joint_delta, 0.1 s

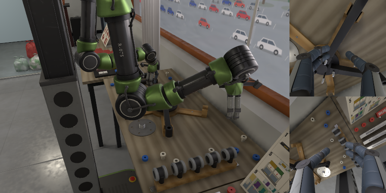R joints 24 -2 122 44 -104 111, 450 -299 292, 11 0 -99, -50 -87 -6, 40, tips 0 -29 145, 12 28 147, -12 28 146. L joints 13 -19 110 -23 -59 -144, 374 324 127, -3 0 -100, 74 68 -2, 40, tips 0 29 145, 12 -28 147, -12 -28 147. Torso joints 727. Base. Camera -43 -822 740, 26 82 -50, 95 -32 -3

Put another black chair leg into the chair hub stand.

R500500500500500500499t500500500i500501500m500500500 L542508496508500485501t500500500i500500500m500500500 B500500500
